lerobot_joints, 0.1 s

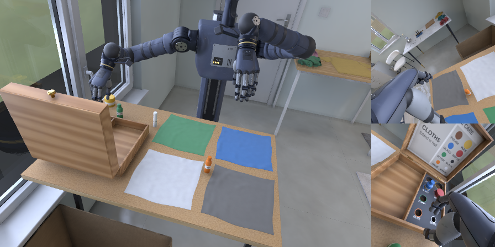R joints -23 62 44 113 57 -81 22, 415 -550 957, 1 0 -100, 93 -36 1, 38, tips 15 20 124, 24 73 125, 7 73 125, -10 41 66, -21 39 59. L joints 110 12 -81 75 73 -91 62, 610 -8 1175, 0 0 -100, -100 0 0, 96, tips 15 12 123, 21 -106 124, 4 -106 125, -13 -107 122, -28 -104 102. Torso joints 659. Base. Camera 1401 -193 1569, -81 2 -58, -4 99 9
{"right_j1.pos": -22.9, "right_j2.pos": 61.9, "right_j3.pos": 44.1, "right_j4.pos": 113.5, "right_j5.pos": 57.0, "right_j6.pos": -81.0, "right_j7.pos": 21.9, "right_grip.pos": 40, "right_thumb_x.pos": 15.1, "right_thumb_y.pos": 20.3, "right_thumb_z.pos": 124.4, "right_index_x.pos": 23.7, "right_index_y.pos": 73.4, "right_index_z.pos": 125.4, "right_middle_x.pos": 6.6, "right_middle_y.pos": 73.4, "right_middle_z.pos": 125.5, "right_ring_x.pos": -9.9, "right_ring_y.pos": 40.7, "right_ring_z.pos": 66.3, "right_little_x.pos": -21.4, "right_little_y.pos": 38.7, "right_little_z.pos": 59.3, "left_j1.pos": 109.9, "left_j2.pos": 11.7, "left_j3.pos": -81.0, "left_j4.pos": 75.4, "left_j5.pos": 72.5, "left_j6.pos": -90.9, "left_j7.pos": 62.2, "left_grip.pos": 100, "left_thumb_x.pos": 15.0, "left_thumb_y.pos": 12.0, "left_thumb_z.pos": 123.1, "left_index_x.pos": 21.1, "left_index_y.pos": -105.6, "left_index_z.pos": 124.2, "left_middle_x.pos": 4.0, "left_middle_y.pos": -106.2, "left_middle_z.pos": 125.3, "left_ring_x.pos": -12.5, "left_ring_y.pos": -106.9, "left_ring_z.pos": 121.5, "left_little_x.pos": -28.1, "left_little_y.pos": -104.4, "left_little_z.pos": 102.2, "t1.pos": 659.3, "forward.pos": 0.0, "left.pos": 0.0, "turn_left.pos": 0.0}

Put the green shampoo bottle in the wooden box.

{"right_j1.pos": -25.9, "right_j2.pos": 56.9, "right_j3.pos": 49.1, "right_j4.pos": 120.9, "right_j5.pos": 57.2, "right_j6.pos": -85.2, "right_j7.pos": 20.8, "right_grip.pos": 40, "right_thumb_x.pos": 15.3, "right_thumb_y.pos": 20.0, "right_thumb_z.pos": 124.4, "right_index_x.pos": 23.7, "right_index_y.pos": 73.4, "right_index_z.pos": 125.4, "right_middle_x.pos": 6.6, "right_middle_y.pos": 73.4, "right_middle_z.pos": 125.4, "right_ring_x.pos": -9.9, "right_ring_y.pos": 40.8, "right_ring_z.pos": 66.5, "right_little_x.pos": -21.2, "right_little_y.pos": 38.6, "right_little_z.pos": 59.2, "left_j1.pos": 109.9, "left_j2.pos": 11.7, "left_j3.pos": -81.0, "left_j4.pos": 75.4, "left_j5.pos": 72.5, "left_j6.pos": -90.9, "left_j7.pos": 62.3, "left_grip.pos": 100, "left_thumb_x.pos": 15.0, "left_thumb_y.pos": 12.0, "left_thumb_z.pos": 123.1, "left_index_x.pos": 21.1, "left_index_y.pos": -105.6, "left_index_z.pos": 124.2, "left_middle_x.pos": 4.0, "left_middle_y.pos": -106.2, "left_middle_z.pos": 125.3, "left_ring_x.pos": -12.5, "left_ring_y.pos": -106.9, "left_ring_z.pos": 121.5, "left_little_x.pos": -28.1, "left_little_y.pos": -104.4, "left_little_z.pos": 102.2, "t1.pos": 659.3, "forward.pos": 0.0, "left.pos": 0.0, "turn_left.pos": 0.0}
